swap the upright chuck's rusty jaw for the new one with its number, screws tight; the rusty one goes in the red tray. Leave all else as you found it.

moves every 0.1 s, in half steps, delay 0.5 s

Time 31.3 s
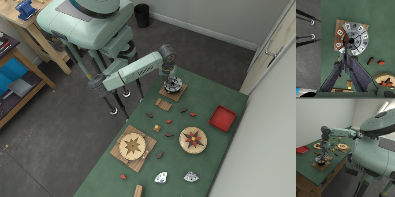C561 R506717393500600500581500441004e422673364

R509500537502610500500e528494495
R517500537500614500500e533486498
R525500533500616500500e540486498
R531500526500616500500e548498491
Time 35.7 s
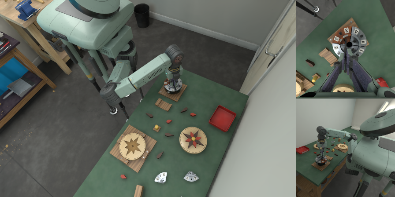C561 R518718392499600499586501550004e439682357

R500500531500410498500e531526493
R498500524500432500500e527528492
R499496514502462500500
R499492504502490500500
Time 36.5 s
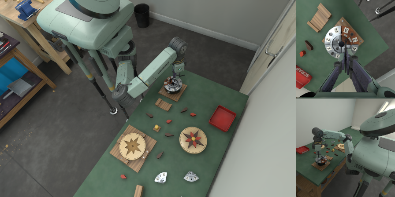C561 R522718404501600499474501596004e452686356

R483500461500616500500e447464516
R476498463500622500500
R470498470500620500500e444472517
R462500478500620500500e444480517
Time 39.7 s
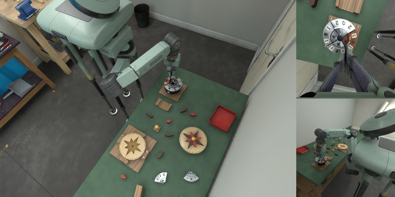C561 R515717411501600500404501529004e441671362

hold
R491500502500476500500
R483500504500448500500
R471502501500420500500
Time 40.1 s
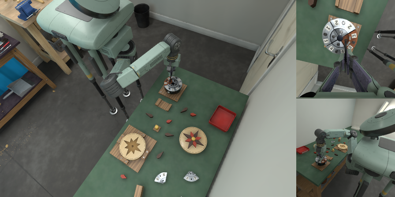C561 R515718411500600500404500529004e441671362

R466502496500402500500e496558476
R462500488500388500500e477540486
R466500481500388502500e459514498
R469500476498386501500e454504503
R475500469498388501500e456504503
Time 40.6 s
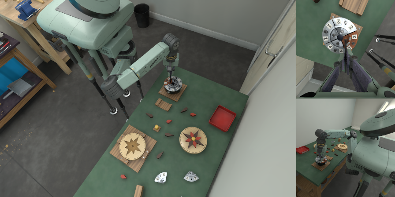C561 R513718412501600500400501506004e441677359

R481500462500386500500e452496511
R489500460500388500500e458494510
R498500460498390500500e473496508
R506500460498386500500e484494506
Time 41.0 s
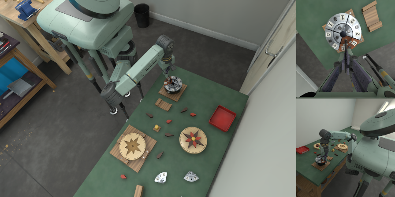C561 R505718409501600501425501434004e434683357

R514500462498388500500e492490506
R521500466496388499500e504494501
R526500469499386498500e516502496
R533500477499386498500e524502494
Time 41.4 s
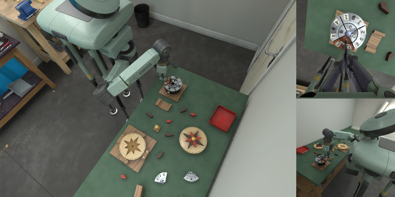C561 R502718402500600502497502400004e426683359

R535500484499388498500e528494497
R539500491499386498500e536498495
R541500500498386500500e541498494
R540500506500388498500e540496498
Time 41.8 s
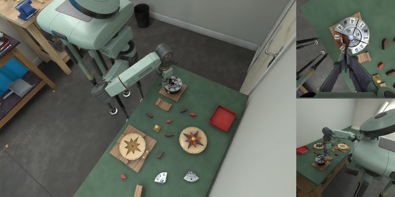C561 R505718394499600500570501429004e427682359

R536500513500388498500e540502496
R532500520500388498500e540504496
R528500528500386498500e542506496
R523500533500386498500e537502499
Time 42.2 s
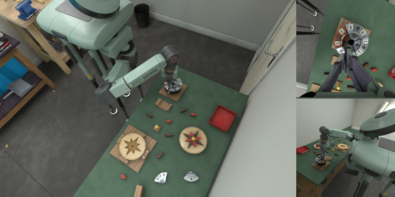C561 R513718391499600500600501502004e434682357

R516500537500388498500e533506498
R509500539500390500500e539520493
R502500533500408500500e537530491
R498500524502432500500e517514496
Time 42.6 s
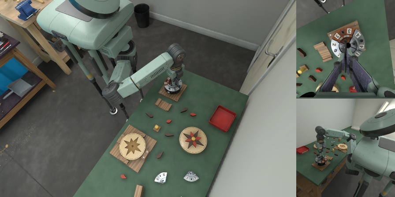C561 R520718394499600499568501573004e443682357

R497496512502464499500e497492503
R500492502500492498500e486478507
R502492490500528500500e481466512
R501494478500562500500
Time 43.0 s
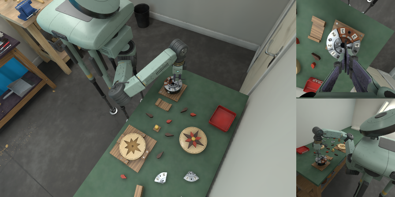C561 R523718402500600498495502600004e451685356

R498496467502590500500e468472511
R493498461500608500500e460470513
R485500461500618500500e450460520
R476500465500622500500e449476514
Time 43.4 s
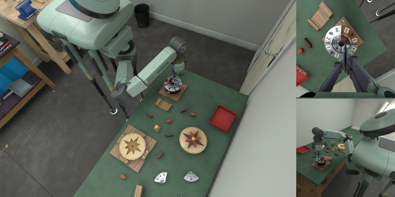C561 R522717404501600499476501597004e449681357

R468500469500624500500e450486512
R465500477500620500500e455498507
R460500488500618500500e457504506
R457500498500620500500e455502507
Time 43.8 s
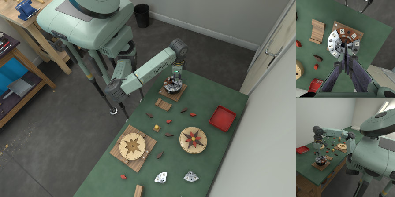C561 R522717397500600499541501591004e441674360

R458500504502622500500e456496512
R460500513502622500500e462498511
R464500522500620500500e471502507
R472500530500616502500e481502503
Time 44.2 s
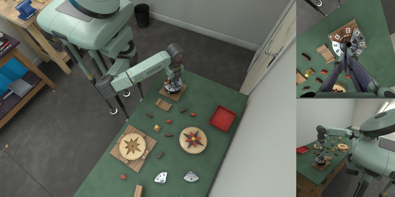C561 R515716391500600499596500527004e431673362

R477500533502616500500e491504502
R484500537502614500500e496500501
R493500537502612500500e506498500
R500500539500612500500e520498495
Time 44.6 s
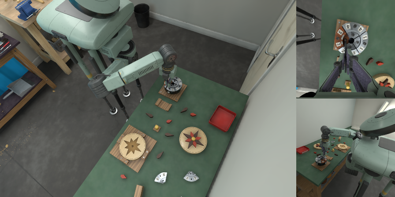C561 R506716393500600500583500444004e422673364

R509500537500610500500e523490498
R516500537500614500500e532486498
R523500533502616500500e534480502
R530500528502618499500e545496493
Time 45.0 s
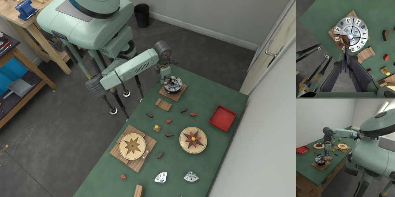C561 R502716400500600500514500401004e421673364

R536500521500618498500e555508487
R540500514500620500500e562516483
R540500506500612500500e552510488
R532500498500592498500e534504494
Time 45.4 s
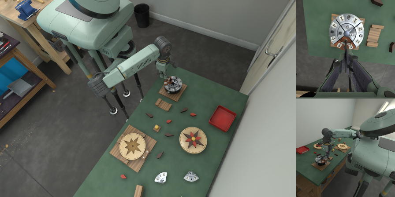C561 R504716408500600500439500421004e428670364

R520500495500562498500e514494503
R511502499500530500500
R504504501
R500504500
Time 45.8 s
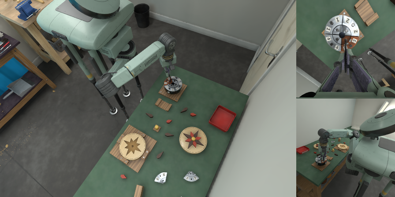C561 R512716412500600500400500493004e439672362

R498504500
R500504500
R500504500
hold
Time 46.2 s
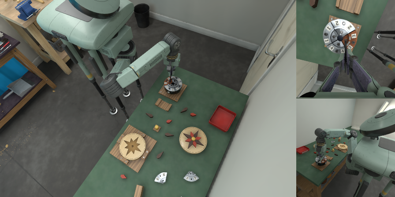C561 R516717411500600500405500530004e441670362

R500502500
hold
hold
R491500502500474500500
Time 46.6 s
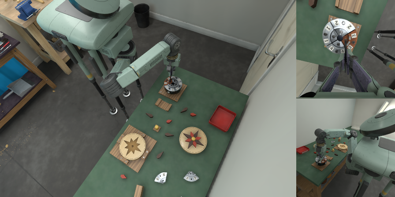C561 R515718411500600500405500530004e441671362

R481500503500446500500
R469500500500416498500e507564473
R464500495500398500500e496560474
R464500489500388502500e476532488
R466500481500386502500e459512498
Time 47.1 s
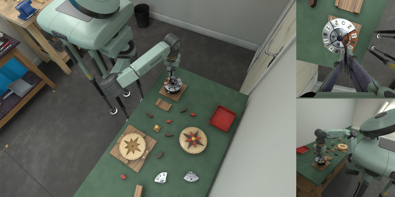C561 R515718411500600500404500529004e441672361

R469500474500384502500e449500506
R475500467500386502500e451500506
R483500463498386500500e454494511
R489500460498384500500e460492511
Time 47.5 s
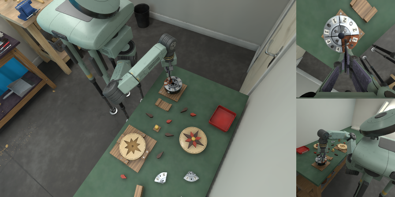C561 R509718411501600500406501467004e439682357

R500500459498386500500e473492510
R506500458498384500500e484494506
R516500461498384500500e500500500
R523500467498386500500e509498498
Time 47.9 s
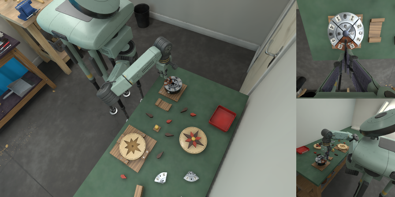C561 R503718406500600501461501408004e429683358

R528500472499386498500e514492501
R534500478499384498500e524498496
R539500485499384498500e535502492
R541500494499384498500e536494497
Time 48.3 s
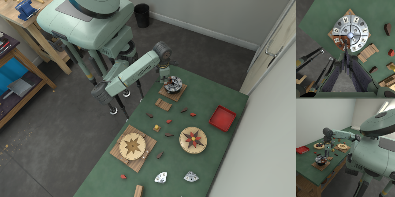C561 R503718397499600501541501409004e425682359

R541500502499386498500e540496496
R539500510499386498500e542498496
R535500517500386498500e545506495
R531500524500386500500e542502496
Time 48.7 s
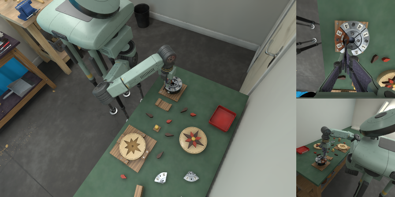C561 R509718392499600500595501469004e431682358

R527500532500384500500e545508495
R520500536500382500500e537502499
R511500538502384499500e536518495
R504500540500390500500e530514495
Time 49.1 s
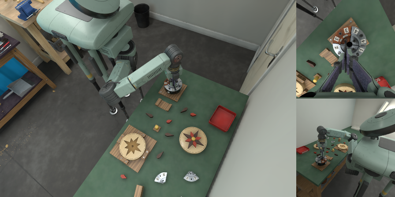C561 R517718392499600499588501548004e439681357

R498502534500404500500e521506499
R496500526500428500500e513504499
R495494513502460499500
R499488504
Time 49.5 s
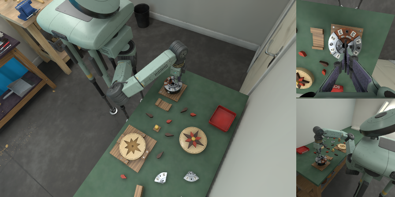C561 R522718399500600499524501597004e448683356

R500484500500498500500
R500486498500504502500
R500492492500524502500
R500496484500550500500
